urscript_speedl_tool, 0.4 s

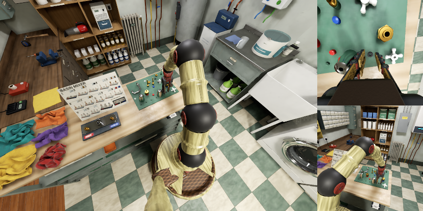R 75 827 643, 0 100 -1, 93 1 37, 34. Base. Camera 860, 0 87 50, 100 0 0

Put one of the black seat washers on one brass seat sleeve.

speedl(in_tool([0.001, -0.001, 0.011, 0.00, 0.00, 0.00]), a=5)
rq_move(236)
set_base([0.000, 0.000, 0.000])
